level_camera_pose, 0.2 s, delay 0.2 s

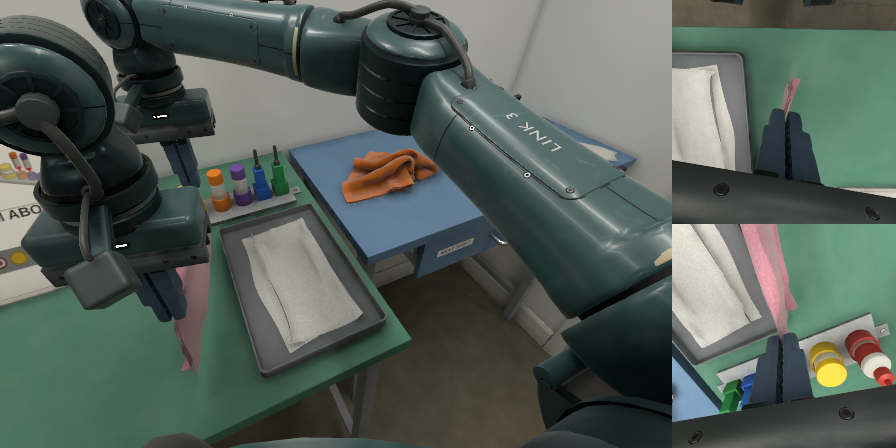R -216 272 403, 2 100 0, -97 2 -24, 2. L -162 272 183, 0 100 -1, -97 -1 -23, 2. Base. Head -25 42. Camera 436, 0 67 74, 100 0 0
R446568351502600500403502476002 L459568296500600499403499477002 B500500500 E500500

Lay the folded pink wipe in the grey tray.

R452574355502600501410502456000 L477574304500600500410500457000
